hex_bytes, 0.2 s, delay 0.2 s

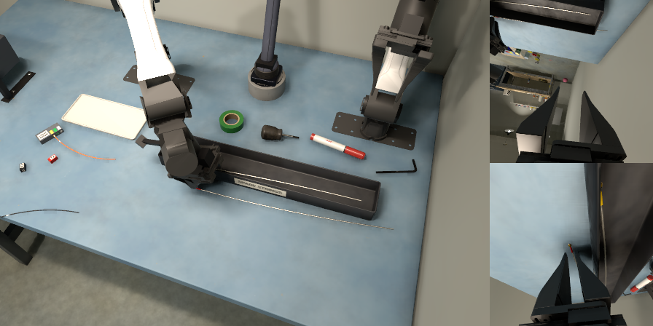R -147 765 490, 30 95 -9, 35 -2 94, 15. L 226 519 510, -30 69 -66, 92 2 -40, 39. Camera 1592, -3 82 58, 100 4 0

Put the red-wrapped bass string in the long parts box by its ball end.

80D80182A809805800CDA80080080080080080079E
